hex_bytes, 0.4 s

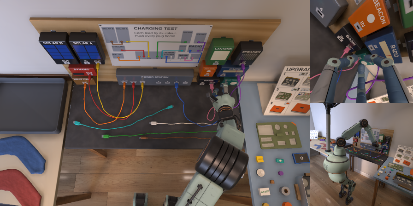R 326 950 430, 12 48 87, 89 -44 12, 19, tips 0 -18 147, 15 9 146, -15 8 147. Base. Camera 1877, 1 94 35, 100 -1 0

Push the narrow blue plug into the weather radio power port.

5716847708F07337BCD4B800800800800800800800800800800800800
